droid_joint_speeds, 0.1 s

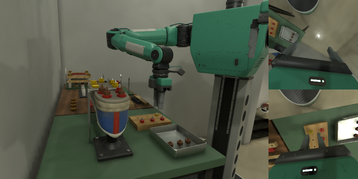R joints 85 37 -103 121 -103 78 -70, 450 -114 73, 1 1 -100, 40 92 1, 28. L joints 116 57 -102 121 107 -91 63, 473 252 296, -1 0 -100, 0 100 0, 110. Torso joints 636. Camera 1001 299 286, -68 -70 -21, -72 69 4

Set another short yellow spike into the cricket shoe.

[-0.06, 0.02, -0.04, 0.00, -0.09, -0.04, 0.00, 0.74, 0.00, 0.00, 0.00, 0.00, 0.00, 0.00, 0.00, 0.00, 0.000]
